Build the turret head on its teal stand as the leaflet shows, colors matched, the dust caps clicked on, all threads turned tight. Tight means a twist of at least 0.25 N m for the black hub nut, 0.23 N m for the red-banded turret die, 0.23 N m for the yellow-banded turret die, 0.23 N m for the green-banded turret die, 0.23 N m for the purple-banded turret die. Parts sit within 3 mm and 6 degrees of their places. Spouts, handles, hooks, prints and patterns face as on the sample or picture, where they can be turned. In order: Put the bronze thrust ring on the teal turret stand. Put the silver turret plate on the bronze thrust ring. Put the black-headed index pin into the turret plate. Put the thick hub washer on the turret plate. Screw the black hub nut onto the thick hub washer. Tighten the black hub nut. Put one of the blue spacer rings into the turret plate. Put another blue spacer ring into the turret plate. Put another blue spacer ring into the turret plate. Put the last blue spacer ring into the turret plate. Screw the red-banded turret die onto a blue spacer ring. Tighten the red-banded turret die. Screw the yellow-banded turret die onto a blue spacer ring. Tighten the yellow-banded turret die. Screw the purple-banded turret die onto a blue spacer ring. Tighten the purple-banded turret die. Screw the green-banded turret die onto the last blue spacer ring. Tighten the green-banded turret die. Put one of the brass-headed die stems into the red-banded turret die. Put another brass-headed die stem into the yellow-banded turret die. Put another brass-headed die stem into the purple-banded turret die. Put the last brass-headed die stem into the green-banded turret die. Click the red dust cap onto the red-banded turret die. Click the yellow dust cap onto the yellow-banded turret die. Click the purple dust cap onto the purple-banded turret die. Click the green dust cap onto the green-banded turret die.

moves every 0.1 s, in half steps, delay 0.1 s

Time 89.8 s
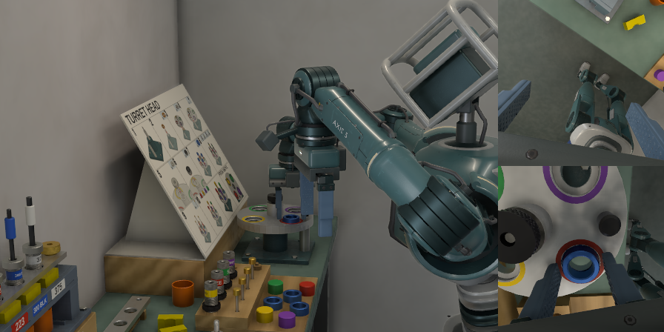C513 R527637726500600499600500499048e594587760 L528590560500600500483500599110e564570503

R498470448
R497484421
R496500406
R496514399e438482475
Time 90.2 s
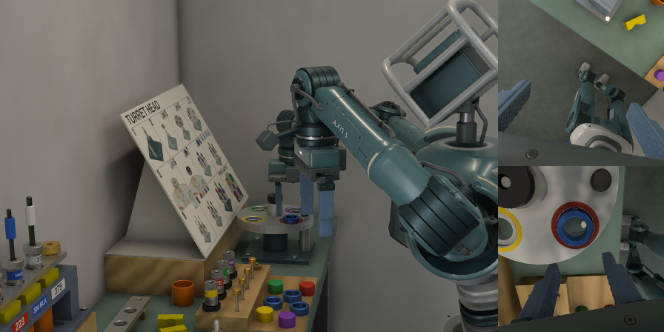C513 R526633714499600500600501499048e589585758 L528590560500600500483500599110e564570503

R497520396e432480469
R496522399
R496524399
R498524398
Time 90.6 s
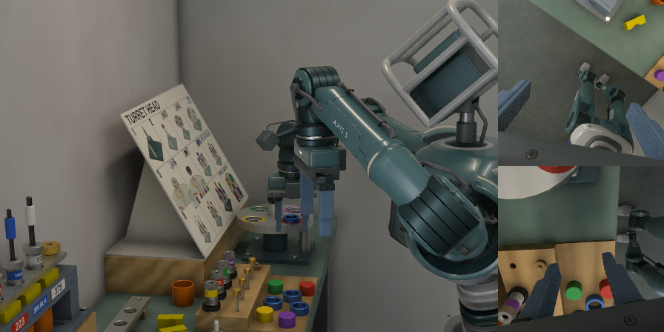C513 R526637693500600500600500499048e574581752 L528590560500600500483500599110e564569503

R496522399
R496520399e426492438
R496522399e430490432
R497528410
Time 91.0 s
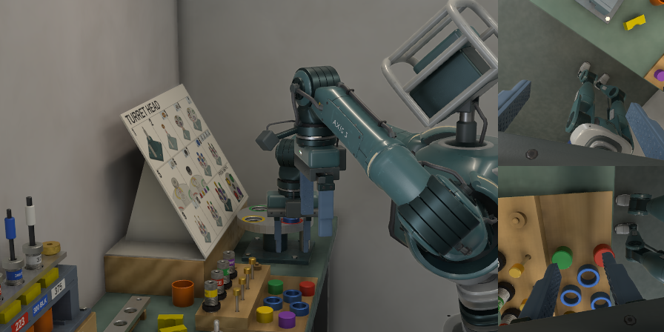C513 R525641671500600500600500499048e558580740 L528590560500600500483500599110e564569503

R497538426
R497542454
R499542478
R499530494
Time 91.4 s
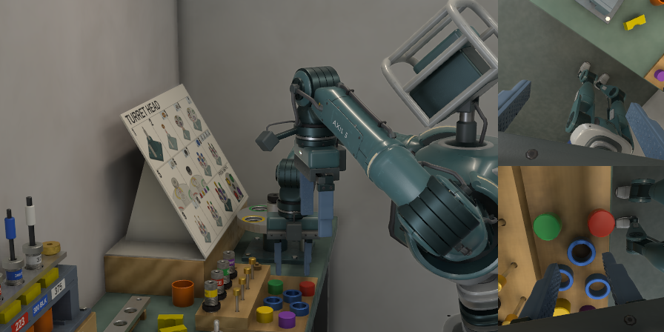C513 R524649658500600500600500499048e547581728 L528590560500600500483500599110e564569503

R500514500
hold
hold
R500510500
R500520500
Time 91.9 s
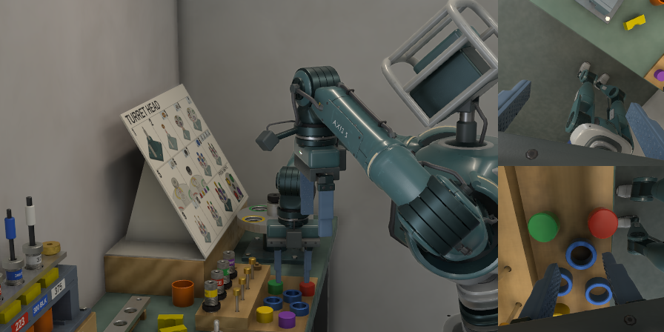C513 R524652657499600500600501499048e546583728 L528590560500600500483500599110e564569503

R500530500
R500532500
R500528500
R500522500
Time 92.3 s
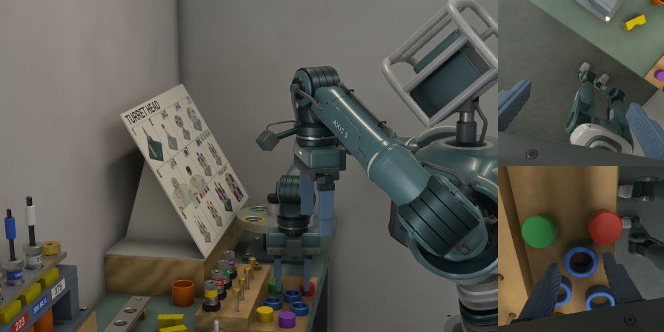C513 R524658657499600500600501499048e546586727 L528590560500600500483500599110e564569503

R500512500
hold
hold
R500500500500500500482
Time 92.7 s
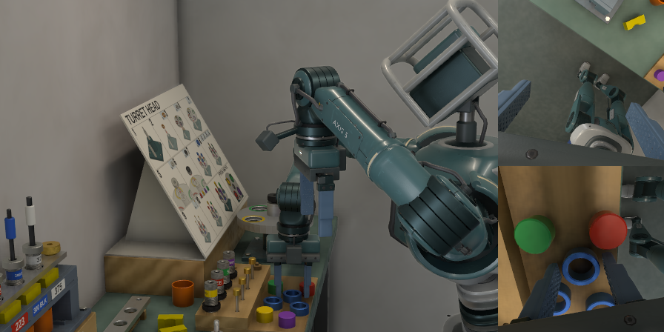C513 R524661657499600500600501499048e545588727 L528590560500600500483500599110e564569503

hold
hold
hold
R500496500
